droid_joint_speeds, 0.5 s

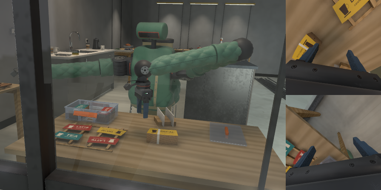R joints 77 63 -60 99 87 -108 66, 762 -479 932, 0 0 -100, -54 -84 0, 110. L joints 115 34 -112 108 -75 77 11, 734 79 906, 4 2 -100, -85 -53 -4, 82. Torso joints 484. Base. Camera 1797 308 1271, -95 -20 -25, -22 97 4

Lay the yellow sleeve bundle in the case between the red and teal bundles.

[0.00, 0.00, 0.00, 0.00, 0.00, 0.00, 0.00, 0.00, -0.10, 0.22, 0.00, -0.19, -0.02, 0.08, -1.17, 0.25, -0.005, 0.000, 0.000, 0.000]
